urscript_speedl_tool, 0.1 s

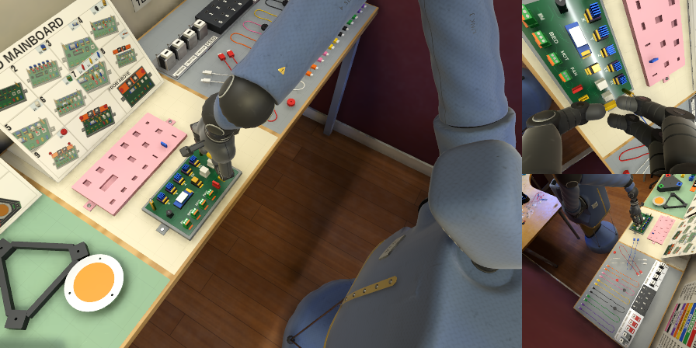R -95 801 536, -16 95 28, -46 -32 83, 8, tips 0 -16 158, 15 20 160, -15 9 160. Base. Camera 1618, 2 85 52, 100 -3 0

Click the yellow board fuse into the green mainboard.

speedl(in_tool([-0.030, -0.132, 0.079, -0.17, 0.10, 0.01]), a=5)
rq_move(245)
set_thumb([0.000, 0.000, 0.000])
set_index([0.000, 0.000, 0.000])
set_middle([0.000, 0.000, 0.000])
set_base([0.000, 0.000, 0.00])
